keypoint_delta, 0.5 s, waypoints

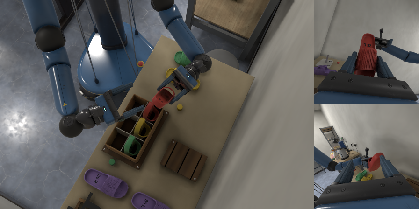R -71 970 350, 89 5 46, 45 11 -89, 76. L 38 1059 393, -65 -30 -70, -67 -21 71, 57. Base. Camera 1367, 0 95 32, 100 0 0

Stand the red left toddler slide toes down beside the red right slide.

R500499500 L501477481479497562443482545 B500500500
